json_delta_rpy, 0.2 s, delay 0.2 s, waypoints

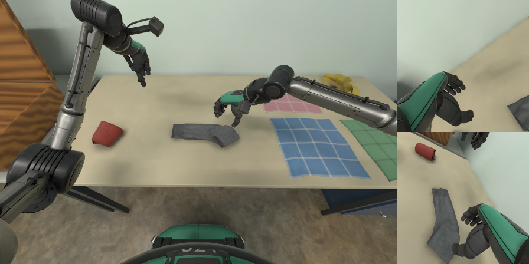R 499 -101 890, 0 0 -100, 71 70 0, 56, tips 15 12 124, 21 83 125, 4 82 125, -12 83 122, -27 85 109. L 585 182 1005, 0 1 -100, -100 -6 0, 51, tips 15 -14 124, 21 -79 125, 4 -80 125, -12 -80 121, -27 -82 109. Base. Head 0 45. Camera 136 0 1284, 61 0 -79, 0 -100 0

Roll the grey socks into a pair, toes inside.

{"right": {"position": {"x": -15.0, "y": -10.0, "z": -30.0}, "rotation": {"roll": 5.0, "pitch": -5.0, "yaw": -7.1}, "grip": 0.72, "thumb": {"thumb_x": 0.0, "thumb_y": -6.9, "thumb_z": 0.0}, "index": {"index_x": 0.0, "index_y": 6.9, "index_z": 0.0}, "middle": {"middle_x": 0.0, "middle_y": 6.9, "middle_z": 0.0}, "ring": {"ring_x": 0.0, "ring_y": 6.9, "ring_z": 0.0}, "little": {"little_x": -0.2, "little_y": 5.3, "little_z": -1.1}}, "left": {"position": {"x": -0.4, "y": 0.0, "z": -0.1}, "rotation": {"roll": 0.0, "pitch": -0.1, "yaw": 0.3}, "thumb": {"thumb_x": -0.2, "thumb_y": 0.4, "thumb_z": 0.1}, "index": {"index_x": 0.1, "index_y": -0.5, "index_z": 0.3}, "middle": {"middle_x": 0.1, "middle_y": -0.8, "middle_z": -0.5}, "little": {"little_x": 0.1, "little_y": -0.2, "little_z": 0.0}}, "base": {"forward": 0.0, "left": -0.5, "turn_left": 0.0}}
